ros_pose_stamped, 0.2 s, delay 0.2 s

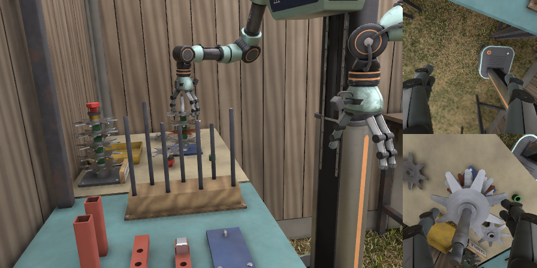R 367 -400 181, 4 -8 -100, -48 87 -9, 113, tips 0 -66 146, 12 64 147, -12 64 147. L 203 363 188, 0 0 -100, 0 -100 0, 126, tips 0 75 145, 12 -74 147, -12 -74 147. Base. Camera 755 866 422, -33 -91 -25, -93 36 -5
right_pose: {position: {x: 0.3674, y: -0.3997, z: 0.1814}, orientation: {x: -0.249, y: 0.967, z: -0.043, w: 0.008}}
right_gripper: {position: 0.1129}
right_thumb: {thumb_x: 0.0000, thumb_y: -0.0658, thumb_z: 0.1455}
right_index: {index_x: 0.0115, index_y: 0.0643, index_z: 0.1467}
right_middle: {middle_x: -0.0115, middle_y: 0.0641, middle_z: 0.1469}
left_pose: {position: {x: 0.2029, y: 0.3625, z: 0.1880}, orientation: {x: 1.000, y: 0.001, z: 0.000, w: 0.002}}
left_gripper: {position: 0.1261}
left_thumb: {thumb_x: 0.0000, thumb_y: 0.0751, thumb_z: 0.1454}
left_index: {index_x: 0.0115, index_y: -0.0741, index_z: 0.1465}
left_middle: {middle_x: -0.0115, middle_y: -0.0741, middle_z: 0.1465}
base: {forward: 0.0000, left: 0.0000, turn_left: 0.000}

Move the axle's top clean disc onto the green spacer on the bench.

right_pose: {position: {x: 0.3680, y: -0.3991, z: 0.1620}, orientation: {x: -0.250, y: 0.967, z: -0.044, w: 0.009}}
right_gripper: {position: 0.1127}
right_thumb: {thumb_x: 0.0000, thumb_y: -0.0660, thumb_z: 0.1454}
right_index: {index_x: 0.0115, index_y: 0.0643, index_z: 0.1464}
right_middle: {middle_x: -0.0115, middle_y: 0.0641, middle_z: 0.1467}
left_pose: {position: {x: 0.2030, y: 0.3626, z: 0.1880}, orientation: {x: 1.000, y: 0.001, z: -0.001, w: 0.002}}
base: {forward: 0.0000, left: -0.0001, turn_left: 0.000}
